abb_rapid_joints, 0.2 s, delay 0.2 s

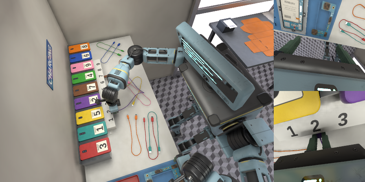R joints 112 31 -90 83 86 -86 53, 577 -173 890, 1 1 -100, -1 -100 -1, 15. L joints 137 66 -82 126 113 -107 63, 368 298 1093, 1 1 -100, -2 -100 -1, 110. Torso joints 408. Base. Camera 566 299 1857, -15 -51 -85, -96 29 0
T_ROB_R: MoveAbsJ [111.8,31.1,-90.0,83.0,86.4,-86.4,52.8], vmax, fine, tool0;
T_ROB_R: g_MoveTo 14.7;
T_ROB_L: MoveAbsJ [137.2,66.2,-81.5,125.8,112.8,-107.2,62.6], vmax, fine, tool0;
T_ROB_L: g_MoveTo 110.0;
Set_torso [407.9];
Set_base [0.0,0.0,0.0];

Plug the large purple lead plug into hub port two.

T_ROB_R: g_MoveTo 29.7;
